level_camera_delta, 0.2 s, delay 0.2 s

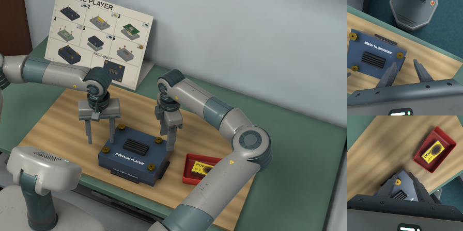R 65 1301 1135, 0 100 0, 30 0 -95, 60. L -157 1305 1130, 0 100 0, -99 0 -15, 60. Base. Camera 2214, 5 72 69, 100 -7 0

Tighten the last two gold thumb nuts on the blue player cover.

R582484449500500500500 L448482576500500500500 B500500500
